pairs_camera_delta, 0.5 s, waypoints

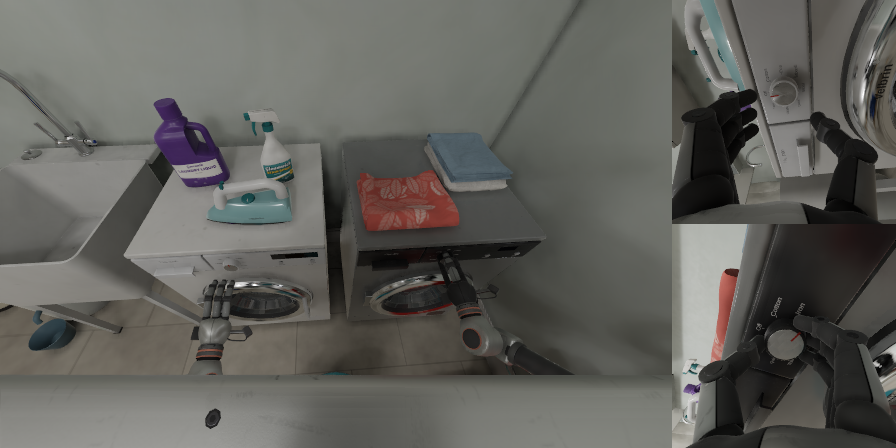R 364 119 731, -6 -79 61, 47 52 71, 43, tips 0 -29 145, 23 19 145, 0 31 147, -23 24 146. L -332 201 671, -7 -79 61, -23 61 76, 62, tips 0 40 145, 23 -39 146, 0 -40 147, -23 -38 146. Base. Head 0 52. Camera 1429, 0 -62 -79

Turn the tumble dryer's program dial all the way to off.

R: position x=-3 y=+2 z=+2 rotation rx=+3.9 ry=+48.6 rz=-38.0 grip=-14 thumb thumb_x=+0 thumb_y=+20 thumb_z=-6 index index_x=+0 index_y=-2 index_z=-1 middle middle_x=+0 middle_y=-16 middle_z=-3 ring ring_x=+0 ring_y=-7 ring_z=-1 | L: position x=+0 y=+0 z=+1 rotation rx=+0.0 ry=+0.0 rz=+0.0 grip=-1 thumb thumb_x=+0 thumb_y=+0 thumb_z=+0 index index_x=+0 index_y=+0 index_z=+0 middle middle_x=+0 middle_y=+0 middle_z=+0 ring ring_x=+0 ring_y=+0 ring_z=+0 | base forward=+0 left=+0 turn_left=+0.0
